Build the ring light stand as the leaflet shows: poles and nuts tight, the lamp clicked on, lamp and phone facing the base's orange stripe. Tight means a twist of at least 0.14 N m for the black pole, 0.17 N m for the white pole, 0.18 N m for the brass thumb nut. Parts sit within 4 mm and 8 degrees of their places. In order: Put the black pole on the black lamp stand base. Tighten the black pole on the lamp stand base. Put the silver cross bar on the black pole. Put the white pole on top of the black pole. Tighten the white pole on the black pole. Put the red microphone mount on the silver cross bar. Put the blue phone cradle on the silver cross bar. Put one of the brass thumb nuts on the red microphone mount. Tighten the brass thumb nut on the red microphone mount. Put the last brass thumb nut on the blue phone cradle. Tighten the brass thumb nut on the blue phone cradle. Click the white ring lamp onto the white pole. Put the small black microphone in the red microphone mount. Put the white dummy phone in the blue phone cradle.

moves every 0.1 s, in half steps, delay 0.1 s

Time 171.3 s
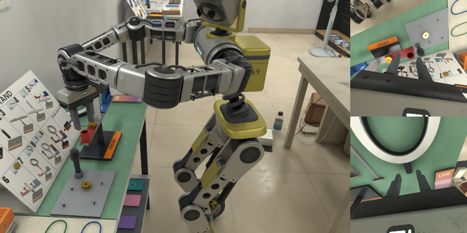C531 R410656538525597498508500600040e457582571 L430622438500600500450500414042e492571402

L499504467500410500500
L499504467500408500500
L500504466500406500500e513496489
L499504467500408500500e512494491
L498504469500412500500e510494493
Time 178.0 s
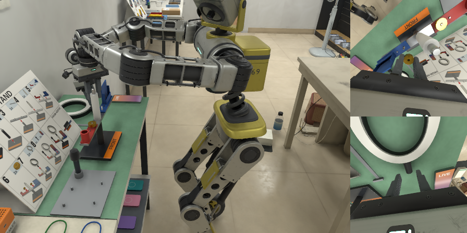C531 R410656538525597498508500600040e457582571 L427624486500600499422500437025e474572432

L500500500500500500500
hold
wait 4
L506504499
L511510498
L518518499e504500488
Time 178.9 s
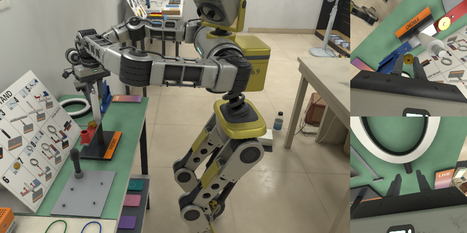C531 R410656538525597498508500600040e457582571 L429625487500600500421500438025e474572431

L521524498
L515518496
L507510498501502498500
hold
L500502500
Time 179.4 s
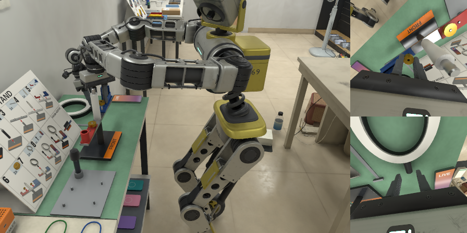C531 R410655538525597498508500600040e457582571 L432629486500600500421500439025e475573428

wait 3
L502502501
L502506501
L500510500
L500510500
L500508500
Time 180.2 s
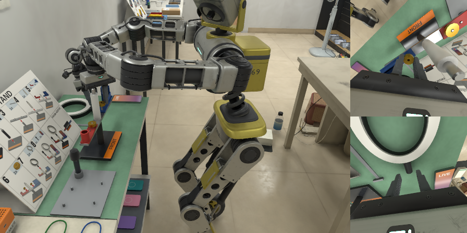C531 R410655538525597498508500600040e457582571 L432630487500600500421500439025e475574428

L500510500
L500510500
L500510500
L500508500
L500508500
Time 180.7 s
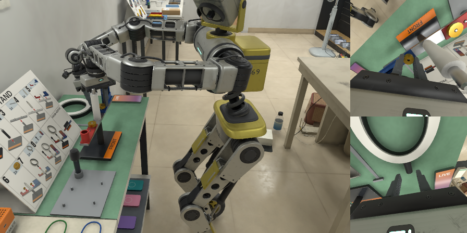C531 R410656538525597498508500600040e457582571 L432633487500600500421500439025e474575428

hold
L500500500
hold
hold
hold
hold
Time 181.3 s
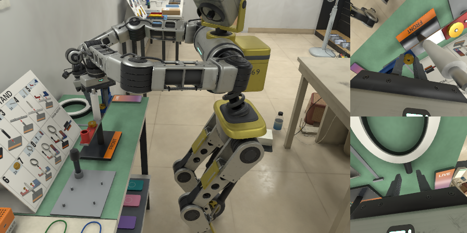C531 R410656538525597498508500600040e457582571 L432633487500600500421500439025e474575428

hold
L501500498500542500507
L501500498500586500500
L500500500498600499500
L500500500498602499500e500498503
L500500500500602500500
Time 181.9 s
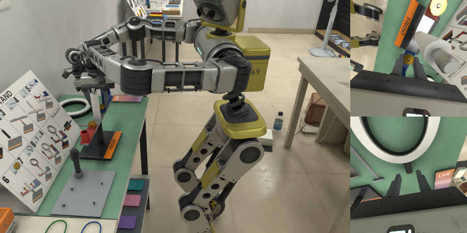C531 R410655538525597498508500600040e457582571 L432633487501600500400500494025e474577428

L500500500500602500500
L500500500500602500500
L500500500500596500500e501498498
L500500500500560500500
L500500500500516500510
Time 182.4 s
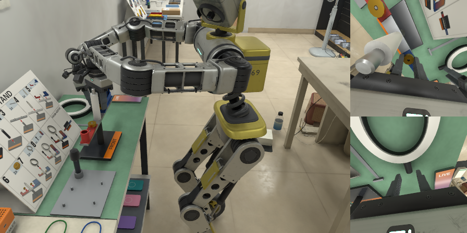C531 R410655538525597498508500600040e457582571 L432633487500600500434500575025e474577428

L500500500500458500508
L500498500500412500500
L500498500500394500500
L500500500500392500500e501494498
L500500500500392500500
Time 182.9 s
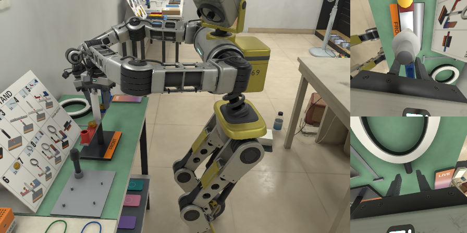C531 R410655538525597498508500600040e457582571 L432633487500600500403500525033e474577428

L500500500500392500500
L500502500500392500500e502494497
L500500500500398500500
L500498500500436500500
L500500500500484500489
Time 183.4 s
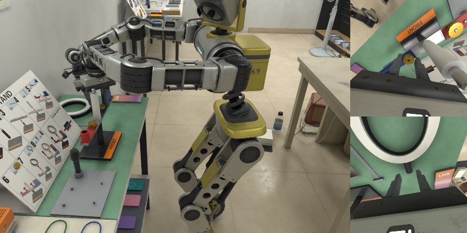C531 R410655538525597498508500600040e457581571 L432633487500600500424500434033e474576428

L500500500500542500500
L500500500500588500500e501502498
L500500500500606500500
L500500500500608500500
L500500500500608500500e500500500
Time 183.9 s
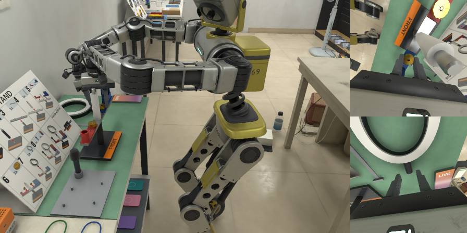C531 R410656538525597498508500600040e457582571 L432633486500600500401500489025e474576428

L500500500500608500500
L500500500500610500500
L500500500500602500500
L500500500500564500500
L500500500500516500510
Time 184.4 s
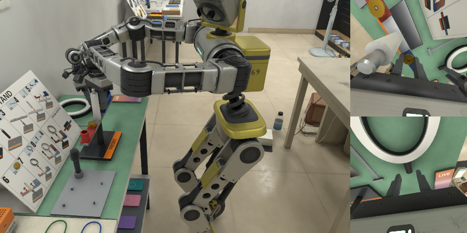C531 R410655538525597498508500600040e457582571 L432633487500600500434500575025e474578428

L500500500500458500508e501494498
L500500500500412500500
L500500500500394500500e500488503
L500500500500392500500
L500498500500392500500
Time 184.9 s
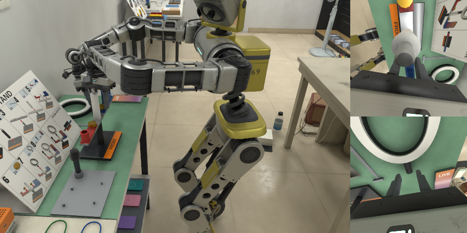C531 R410656538525597498508500600040e457582571 L432633486500600500403500525033e474577428

L500498500500392500500
L500500500500392500500e501496498
L500500500500398500500
L502500501500436500500
L500502500500484500489
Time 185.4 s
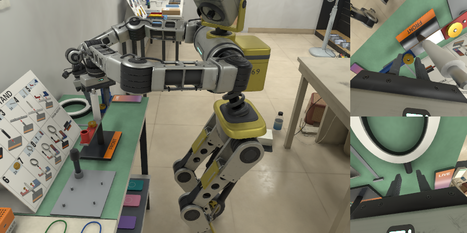C531 R410655538525597498508500600040e457581571 L432633486500600499424500434033e474576428

L500500500500542500500e501498498
L500500500500588500500
L500500500500606500500
L500500500500608500500e500502500
L500500500500608500500
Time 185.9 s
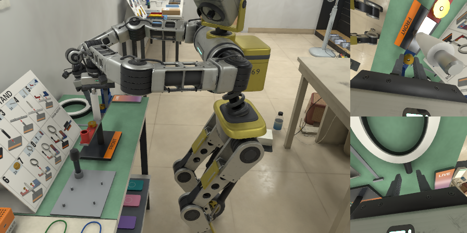C531 R410656538525597498508500600040e457581571 L432633487500600500401500489025e474577428

L500500500500608500500
L500500500500608500500e499500502
L500500500500602500500
L500500500500564500500
L500500500500516500510
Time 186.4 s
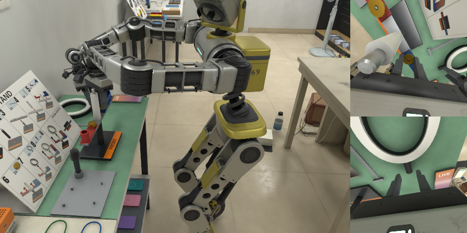C531 R410656538525597498508500600040e457582571 L432633487500600500434500575025e474577428

L500500500500458500508
L500500500500412500500
L500500500500394500500e501496498
L500500500500392500500
L500500500500392500500e500488503
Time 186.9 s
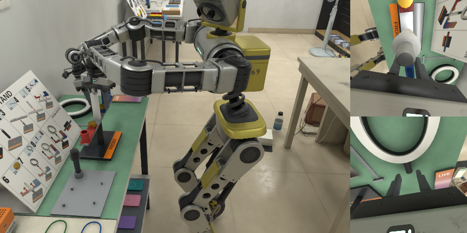C531 R410655538525597498508500600040e457581571 L432633487500600500403500524033e474577428

L500500500501392498500
L500498500500392500500
L500500500500400500500
L500500500500438500500
L500500500500478500500
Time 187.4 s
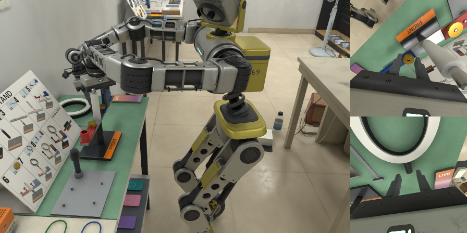C531 R410655538525597498508500600040e457582571 L432633487500600500424500435033e474576428

hold
hold
L500500500500546500489e500496500
L500500500500592500500
L500500500500606500500
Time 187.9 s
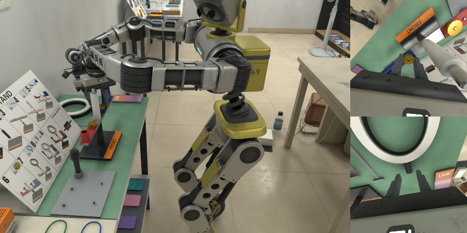C531 R410655538525597498508500600040e457582571 L432633487500600500413500451026e474576428

L500500500500608500500e499502502
L500500500500608500500
L500500500500608500500
L500500500500608500500
L500500500500602500500e500500500
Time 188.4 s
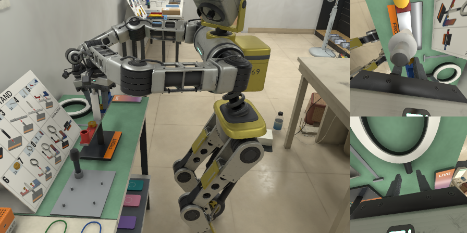C531 R410656538525597498508500600040e457582571 L432633487500600500413500548026e474577428

L500500500500564500500
L500500500500516500510
L500500500500458500507
L500500500500412500500
L500500500500394500500
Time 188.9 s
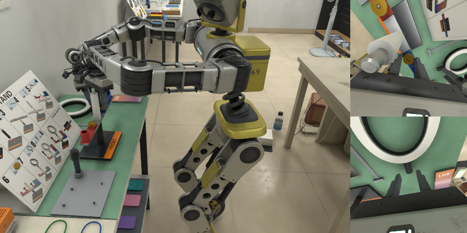C531 R410655538525597498508500600040e457582571 L432633486500600500427500568033e474577428

L500500500500392500500e500490503
L500500500500392500500
L500500500500392500500
L500500500500392500500
L500500500500400500500e501494498
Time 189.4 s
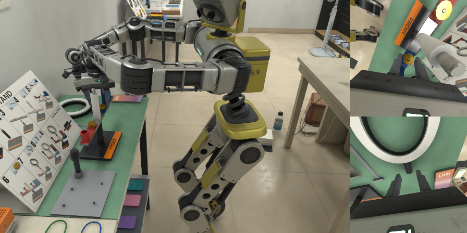C531 R410655538525597498508500600040e457582571 L432633487500600500407500464033e474576428

L500500500500436500500
L502500501500484500490
L500502500501542498500
L500500500501588498500e500500500
L500500500500606500500
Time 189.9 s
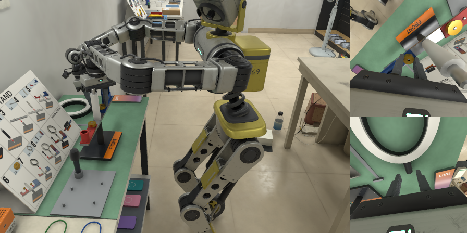C531 R410656538525597498508500600040e457582571 L432633487500600500413500450025e474576428

L500500500500608500500
L500500500500608500500
L500500500500608500500e500502500
L500500500500608500500
L500500500500602500500
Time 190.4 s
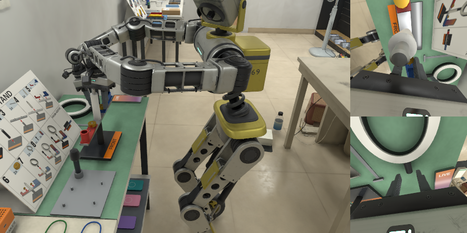C531 R410656538525597498508500600040e457582571 L432633487500600500412500548025e474577428

L500500500500564500500
L500500500500516500508
L500500500500458500500e501494498
L500500500500412500500
L500500500500394500500
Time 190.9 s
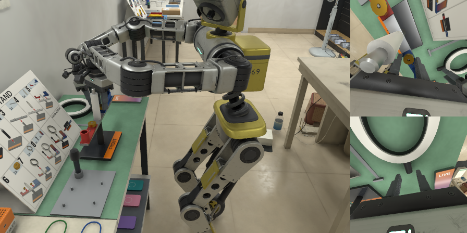C531 R410655538525597498508500600040e457581571 L432633487500600500421500561033e474578428

L500500500500392500500e502490501
L500498500500392500500
L500498500500392500500
L500500500500392500500
L500502500500400500500e500496500
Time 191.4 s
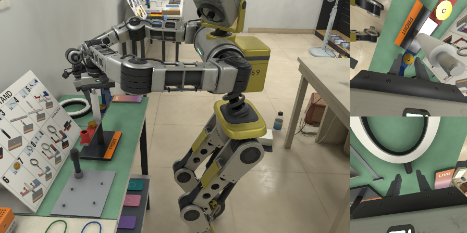C531 R410655538525597498508500600040e457582571 L432633487500600500407500464033e474576428

L500500500500436500500
L502500501500484500489
L500500500500542500500
L500500500500588500500e500500500
L500500500500606500500
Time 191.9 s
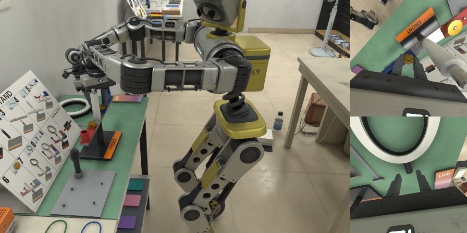C531 R410656538525597498508500600040e457582571 L432633487500600500413500450025e474576428

L500500500500608500500
L500500500500608500500
L500500500500608500500e499500502
L500500500500608500500
L500500500500602500500
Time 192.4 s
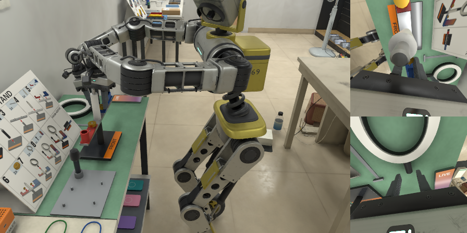C531 R410655538525597498508500600040e457582571 L432633487500600500412500548025e474577428

L500500500500564500500
L500500500500516500508
L500500500500458500500
L500500500500412500500e501494498
L500500500500394500500
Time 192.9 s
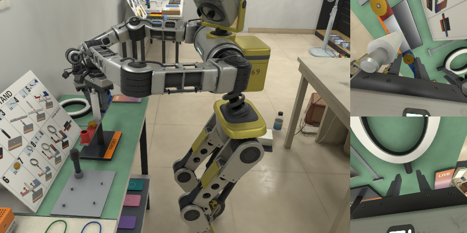C531 R410655538525597498508500600040e457582571 L432633487500600500421500561033e474578428

L500500500500392500500e500488503
L500500500500392500500
L500498500500392500500
L500498500500392500500
L500500500500400500500e501496498
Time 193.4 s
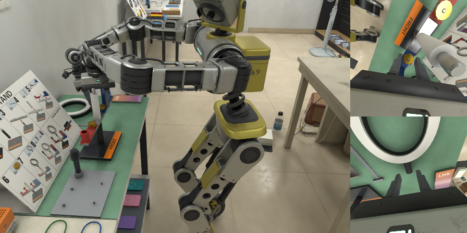C531 R410655538525597498508500600040e457582571 L432633487500600500407500464033e474576428

L500502500500438500500
L500500500500478500500
hold
hold
L500500500500546500489
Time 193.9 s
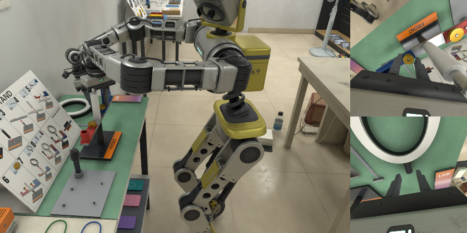C531 R410656538525597498508500600040e457581571 L432633486500600500427500432033e474576428

L500500500500590500500e500502500
L500500500500606500500
L500500500500608500500
L500500500500610500500e499502502
L500500500500608500500
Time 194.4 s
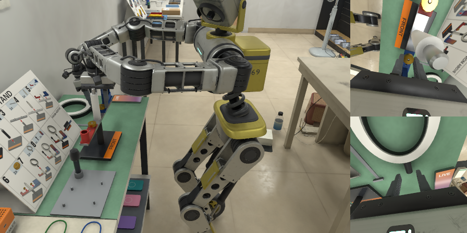C531 R410656538525597498508500600040e457582571 L432633487500600500400500510025e474577428

L500500500500608500500
L500500500500602500500
L500500500500564500500e500498500
L500500500500516500510
L500500500500458500508
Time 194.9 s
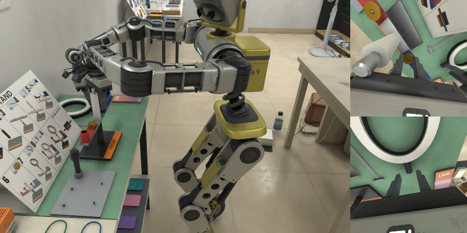C531 R410655538525597498508500600040e457582571 L432633487500600500437500577025e474578428

L500500500500412500500
L500500500500394500500e500496500
L500500500500392500500
L500500500500392500500e499490504
L502502501501392498500
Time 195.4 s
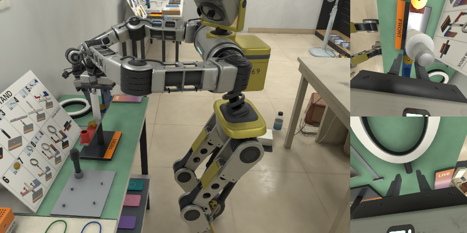C531 R410655538525597498508500600040e457581571 L432633487500600500400500504033e474577428

L500500500500392500500
L500498500500398500500
L500500500500436500500
L500500500500484500489
L500500500500542500500e500496500
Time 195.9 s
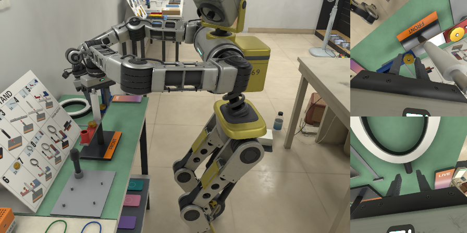C531 R410655538525597498508500600040e457582571 L432633487500600500427500432033e474576428

L500500500500588500500
L500500500500606500500
L500500500500608500500e500502500
L500500500500608500500
L500500500500610500500
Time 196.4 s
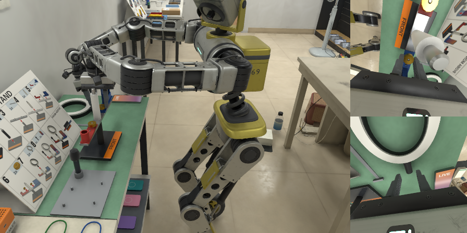C531 R410656538525597498508500600040e457582571 L432633487500600500400500509025e474577428

L500500500500610500500
L500500500500600500500e500500500
L500500500500564500500
L500500500500516500508
L500500500500458500500
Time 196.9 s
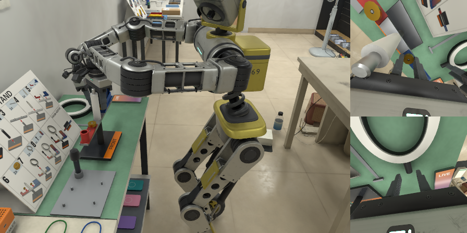C531 R410655538525597498508500600040e457581571 L432633487500600500437500578025e474578428

L500500500500412500500
L500500500500394500500e500490503
L500500500500392500500
L500498500500392500500
L500498500500392500500
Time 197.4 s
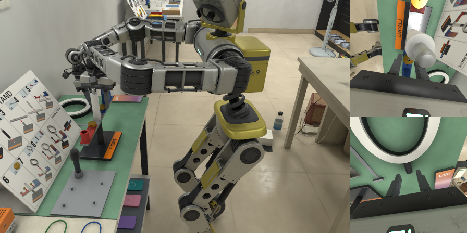C531 R410656538525597498508500600040e457582571 L432633487500600500400500505033e474577428

L500500500500392500500
L500500500500398500500e501494498
L500500500500436500500
L500500500500484500489
L500502500501542498500
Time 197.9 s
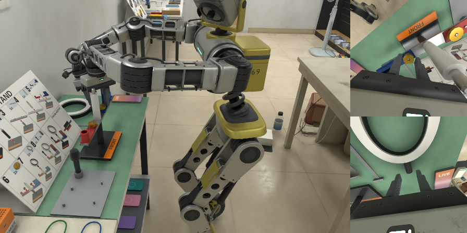C531 R410655538525597498508500600040e457581571 L432633487500600500427500432031e474576428

L500500500501588498500e500500500
L500500500500606500500
L500500500499608502500
L500500500500608500500
L500500500500608500500e500500500
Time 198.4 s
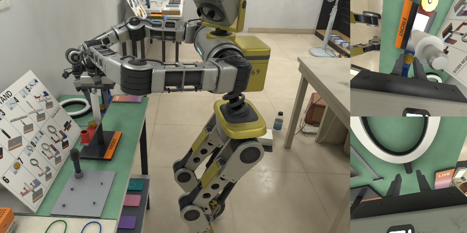C531 R410656538525597498508500600040e457582571 L432633487500600500400500499025e474577428

L500500500500608500500
L500500500500602500500
L500500500500564500500
L500500500500516500510
L500500500500458500508
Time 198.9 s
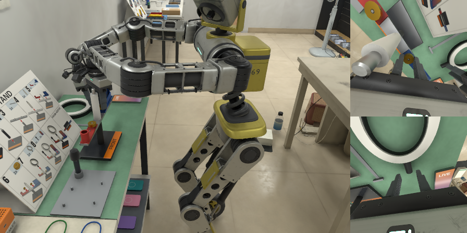C531 R410655538525597498508500600040e457582571 L432633487500600500437500577028e474578428

L500500500500412500500e502494497
L500500500500394500500
L500500500500392500500e501494498
L500500500500392500500
L500500500500392500500e500490503
